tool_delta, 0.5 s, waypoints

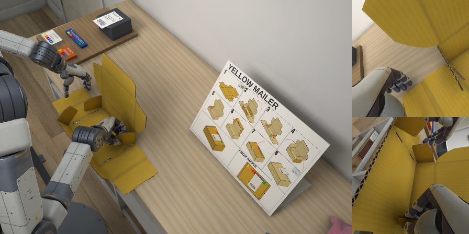R -203 1015 743, 50 85 15, -31 1 95, 0, tips 14 34 123, 21 46 124, 4 45 125, -11 45 121, -27 48 108. L -384 1008 975, -13 99 -11, -76 -17 -63, 76, tips 15 0 124, 21 -92 126, 4 -90 126, -12 -94 122, -28 -95 107. Base. Camera 1907, 0 77 64, 100 0 0

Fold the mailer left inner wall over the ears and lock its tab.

R502499504500501500500t503538480i497478488m501488492r500498499l500500501 L495516487502509498502t500500500i499499500m500497499r500500500l500500500 B500500500
